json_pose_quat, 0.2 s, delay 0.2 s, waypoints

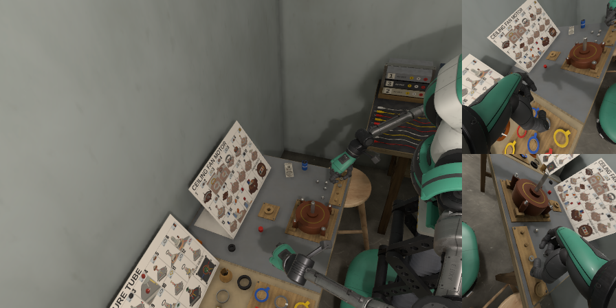R 334 -190 49, -1 0 -100, 71 71 0, 12, tips 18 28 106, 18 67 107, 6 43 74, -10 40 66, -21 39 59. L 400 319 188, -11 -14 -98, -82 58 1, 31, tips 16 -15 107, 16 -78 108, 6 -44 75, -10 -40 66, -22 -39 59. Base. Camera 238 836 1235, 37 -62 -70, -91 -39 -13
{"right": {"position": [0.334, -0.190, 0.049], "rotation": [0.003, -0.384, -0.923, 0.001], "gripper": 0.012, "thumb": [0.018, 0.028, 0.106], "index": [0.018, 0.067, 0.107], "middle": [0.006, 0.043, 0.074], "ring": [-0.010, 0.040, 0.066], "little": [-0.021, 0.039, 0.059]}, "left": {"position": [0.400, 0.319, 0.188], "rotation": [0.081, 0.458, -0.884, 0.037], "gripper": 0.031, "thumb": [0.016, -0.015, 0.107], "index": [0.016, -0.078, 0.108], "middle": [0.006, -0.044, 0.075], "ring": [-0.010, -0.040, 0.066], "little": [-0.022, -0.039, 0.059]}, "base": [0.000, 0.000, 0.000]}

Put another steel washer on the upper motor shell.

{"right": {"position": [0.338, -0.201, 0.035], "rotation": [0.002, -0.384, -0.923, 0.002], "gripper": 0.013, "index": [0.018, 0.066, 0.107], "middle": [0.007, 0.044, 0.073], "little": [-0.021, 0.040, 0.058]}, "left": {"position": [0.400, 0.320, 0.188], "gripper": 0.030, "thumb": [0.016, -0.014, 0.107], "index": [0.016, -0.079, 0.108], "ring": [-0.010, -0.041, 0.066], "little": [-0.021, -0.039, 0.060]}}
